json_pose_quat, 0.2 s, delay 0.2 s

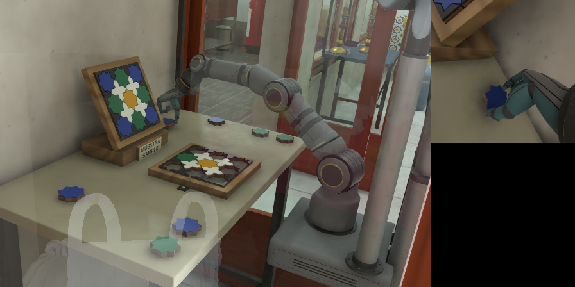R 659 -72 28, 0 1 -100, 92 39 0, 31, tips 13 7 105, 13 65 105, 5 36 60. Base. Camera -100 1164 533, 39 -84 -37, -89 -45 8
{"arm": {"position": [0.659, -0.072, 0.028], "rotation": [0.003, -0.554, -0.832, -0.002], "gripper": 0.031, "thumb": [0.013, 0.007, 0.105], "index": [0.013, 0.065, 0.105], "middle": [0.005, 0.036, 0.060]}, "base": [0.000, 0.000, 0.000]}

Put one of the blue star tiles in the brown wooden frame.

{"arm": {"position": [0.573, -0.045, 0.064], "gripper": 0.016, "thumb": [0.013, 0.016, 0.104], "index": [0.014, 0.056, 0.104], "middle": [0.005, 0.036, 0.056]}}
